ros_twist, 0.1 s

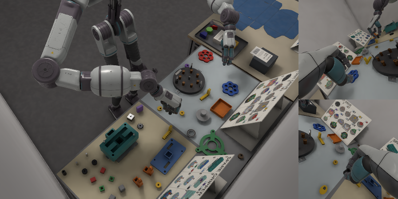R 641 -185 944, 3 2 -100, 88 48 4, 3, tips 21 40 153, 24 74 155, 9 54 83. L 610 268 970, 35 -32 -88, -66 58 -48, 30, tips 21 -33 153, 30 -83 155, 6 -83 155. Base. Camera 1150 -829 2249, -40 38 -83, 66 75 3

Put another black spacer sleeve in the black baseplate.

right_twist: {linear: {x: -0.023, y: 0.216, z: 0.076}, angular: {x: 0.00, y: 0.00, z: 0.00}}
right_gripper: {position: 0.000}
right_thumb: {thumb_x: 0.000, thumb_y: 0.000, thumb_z: 0.000}
right_index: {index_x: 0.000, index_y: 0.000, index_z: 0.000}
right_middle: {middle_x: 0.000, middle_y: 0.000, middle_z: 0.000}
left_twist: {linear: {x: 0.000, y: 0.000, z: 0.000}, angular: {x: 0.00, y: 0.00, z: 0.00}}
left_gripper: {position: 0.030}
left_thumb: {thumb_x: 0.000, thumb_y: 0.000, thumb_z: 0.000}
left_index: {index_x: 0.000, index_y: 0.000, index_z: 0.000}
left_middle: {middle_x: 0.000, middle_y: 0.000, middle_z: 0.000}
cmd_vel: {linear: {x: 0.000, y: 0.000}, angular: {z: 0.00}}
